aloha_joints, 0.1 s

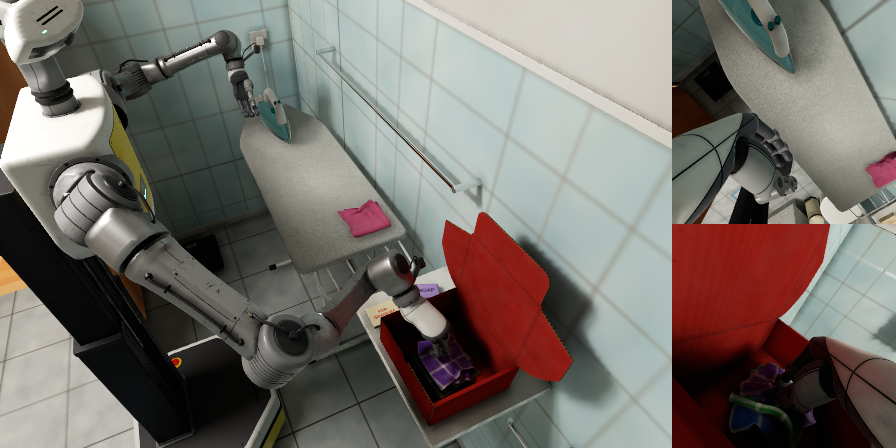R joints 35 50 -60 84 16 -89 126, 668 -473 64, 15 -15 -98, 24 -95 19, 0, tips 17 42 136, 27 55 136, 7 57 137, -11 52 132. L joints 8 69 5 100 102 -98 107, 503 483 261, 0 -93 -38, 1 -38 93, 22, tips 15 -31 134, 25 -69 136, 7 -70 135, -11 -70 131. Torso joints 897. Base. Camera 283 -881 999, 24 67 -70, 92 -39 -6
[0.135, 1.213, 0.087, 1.748, 1.779, -1.711, 1.861, 0.21, 0.015, -0.031, 0.134, 0.025, -0.069, 0.136, 0.007, -0.070, 0.135, -0.011, -0.070, 0.131, 0.615, 0.875, -1.039, 1.469, 0.272, -1.549, 2.196, 0.00, 0.017, 0.042, 0.136, 0.027, 0.055, 0.136, 0.007, 0.057, 0.137, -0.011, 0.052, 0.132, 0.897, 0.000, 0.000, 0.000]

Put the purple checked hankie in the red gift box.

[0.135, 1.213, 0.087, 1.748, 1.779, -1.711, 1.861, 0.21, 0.015, -0.032, 0.134, 0.025, -0.069, 0.136, 0.007, -0.070, 0.135, -0.011, -0.070, 0.131, 0.616, 0.871, -1.047, 1.468, 0.262, -1.551, 2.194, 0.00, 0.019, 0.062, 0.129, 0.023, 0.043, 0.132, 0.006, 0.050, 0.133, -0.011, 0.052, 0.131, 0.897, 0.000, 0.000, 0.000]
